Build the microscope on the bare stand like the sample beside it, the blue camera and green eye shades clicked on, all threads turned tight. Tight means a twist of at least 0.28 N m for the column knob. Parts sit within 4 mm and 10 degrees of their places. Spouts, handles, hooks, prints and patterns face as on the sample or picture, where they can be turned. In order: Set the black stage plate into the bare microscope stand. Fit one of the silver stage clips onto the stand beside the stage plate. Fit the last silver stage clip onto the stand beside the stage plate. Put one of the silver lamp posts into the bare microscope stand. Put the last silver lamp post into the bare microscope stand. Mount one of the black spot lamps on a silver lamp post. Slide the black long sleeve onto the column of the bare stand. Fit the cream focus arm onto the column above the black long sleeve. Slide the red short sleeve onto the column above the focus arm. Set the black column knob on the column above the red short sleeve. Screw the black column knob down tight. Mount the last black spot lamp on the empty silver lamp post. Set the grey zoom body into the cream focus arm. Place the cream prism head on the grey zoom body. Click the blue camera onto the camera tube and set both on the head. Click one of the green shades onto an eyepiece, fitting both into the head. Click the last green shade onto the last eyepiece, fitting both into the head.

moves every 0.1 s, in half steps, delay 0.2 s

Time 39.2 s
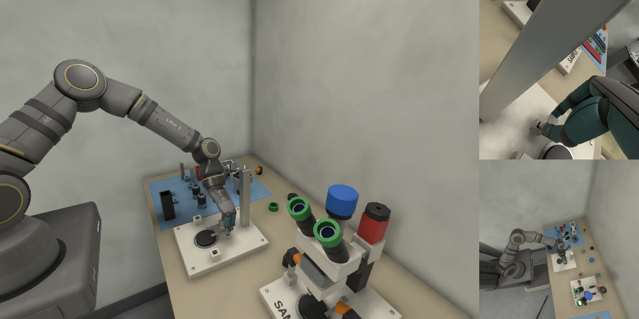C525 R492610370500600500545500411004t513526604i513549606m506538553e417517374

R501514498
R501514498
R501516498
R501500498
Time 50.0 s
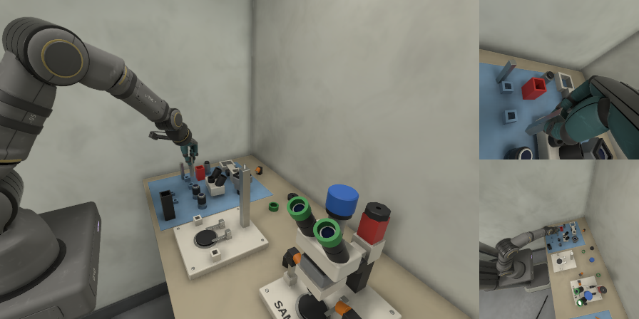C525 R457591430500600499530500595001t512530604i513549605m505538553e428499344

R531498383502450501500
R529498382502450501500
R529498382502450501500
R529502382500450503500
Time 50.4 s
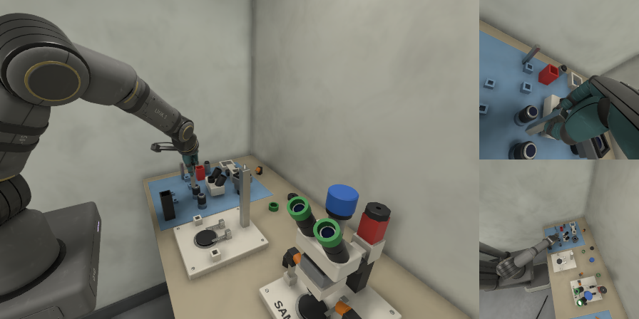C525 R462591409500600499499501600001t512530604i513549605m505538553e439504323

R529504384500450503500t502510497i501490497e527566388
R527514395500452503500
R523522410502456501500
R515532436502464501500
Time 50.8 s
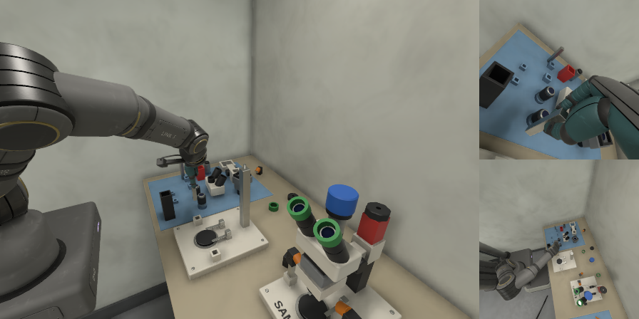C525 R466591393500600500476500597001t513530604i513549605m505538553e444513304

R508536466499474502500
R502528487
R501518498
hold
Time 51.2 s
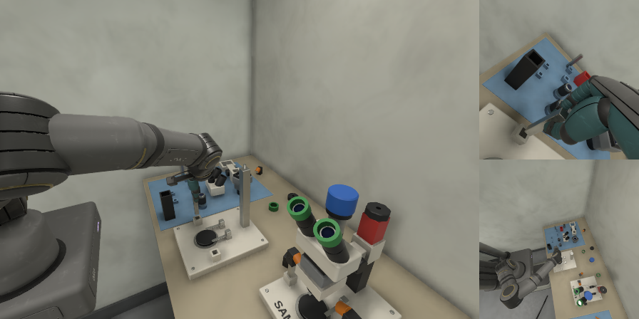C525 R468597385499600500459500591001t513530604i513549605m505537553e447520299

hold
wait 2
R503502500503498502500
R504506498504496505500
R506510499504496505500
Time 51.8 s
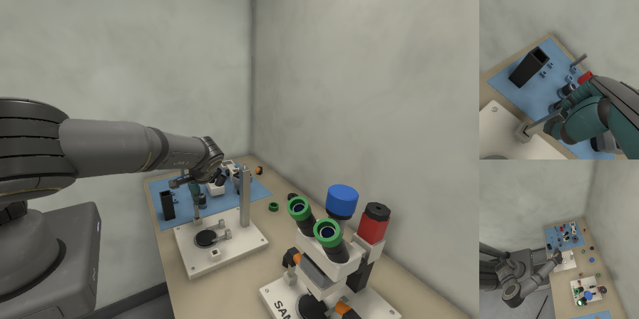C525 R468598385499600500459500591001t513530604i513549605m505538553e447521299

R503512500
R502514501
R500514500
R500514500
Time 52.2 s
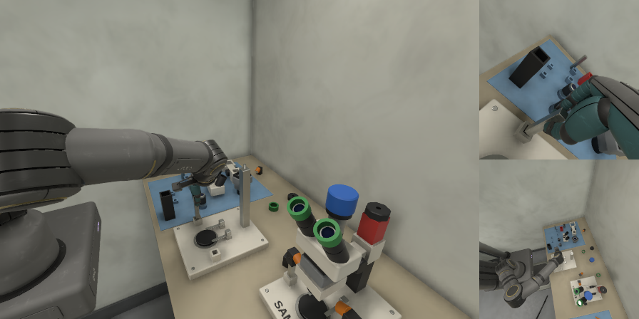C525 R468599385497600501457497590001t513530604i513549605m505538553e449524299

R500512500
R500514500
R500498500
hold
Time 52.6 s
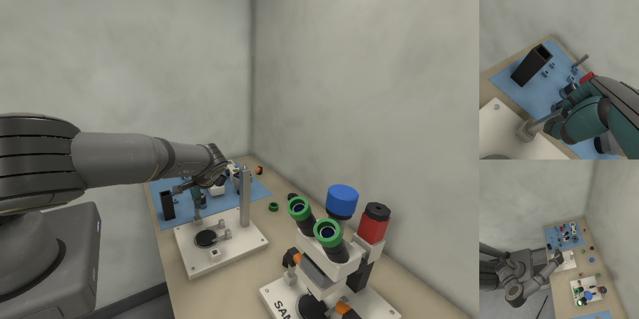C525 R468601386497600501457497590001t513530604i513549605m505538553e449524299

hold
hold
hold
hold
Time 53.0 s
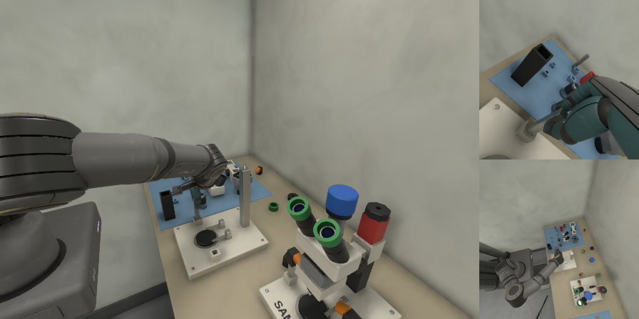C525 R468601386497600501457497590001t513530604i513549605m505537553e449524299

R501502498
R501508498t503520492i504480491m500500501
R501512498t505532483i507469481
R501516498t506538476i509463474
R501518498500498500500
R501522498m500500499
R501522498
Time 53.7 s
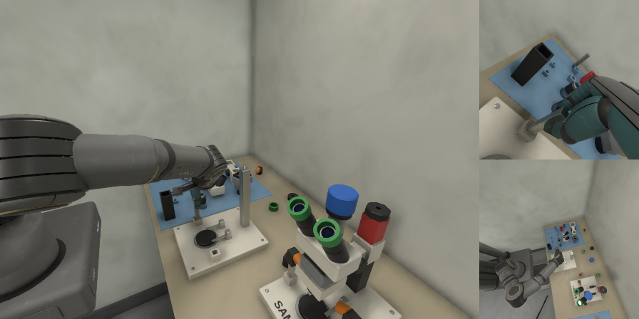C525 R468602386497600502457497590000t513531604i513549605m505537554e450525299

R501522498
R501520498
R501520498
R501522498
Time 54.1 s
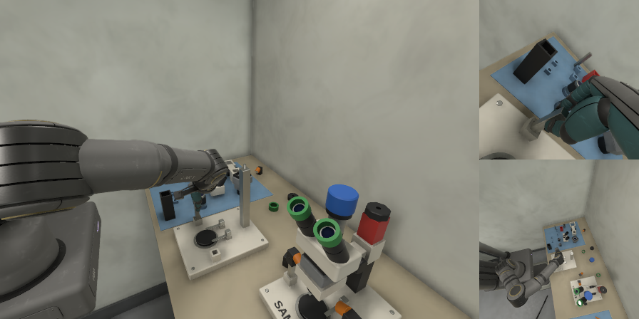C525 R468605385497600502457497590000t513532604i513549605m505537553e450526300

R501522498
R501522498
hold
hold
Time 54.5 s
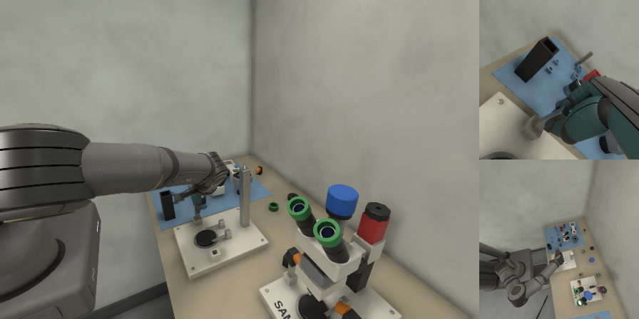C525 R468606385497600502457497590000t513532603i513549605m505537553e451527300

hold
R501508498
R501500498500500500500t504529484i507470483
R500498500t501511496i502489496
Rt500499500i500501500
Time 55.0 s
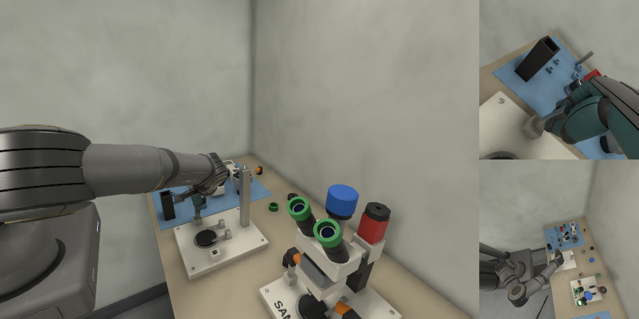C525 R468606385497600502457497590000t513532603i513549605m505537553e451527300

Rt500499500i500501500
Rt500499500i500501500
Rt500499500i500502500
Rt500495500i500504500m500500502
